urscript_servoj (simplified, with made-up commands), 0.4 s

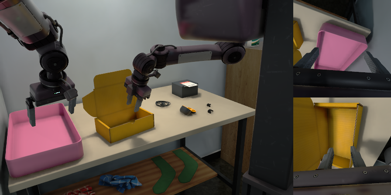R joints 23 17 -57 93 -33 -76 -1, 468 2 137, 42 -2 -91, -91 -3 -42, 40. L joints -3 84 -23 121 -46 -29 109, 425 352 221, 42 0 -91, 0 100 0, 110. Torso joints 932. Base. Camera -265 586 500, 70 -63 -33, -68 -73 -5
right: servoj([0.4100, 0.2947, -0.9918, 1.6179, -0.5775, -1.3290, -0.0201])
right: rq_move(163)
left: servoj([-0.0470, 1.4579, -0.4033, 2.1055, -0.7972, -0.4997, 1.8954])
left: rq_move(0)
set_torso([0.932])
set_base([0.000, 0.000, 0.0000])

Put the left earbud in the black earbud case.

right: servoj([0.6346, 0.4970, -1.2196, 1.6108, -0.7091, -1.0785, -0.3895])
left: servoj([-0.0489, 1.4607, -0.4034, 2.1062, -0.7943, -0.4984, 1.8958])
set_base([0.000, 0.000, 0.0001])
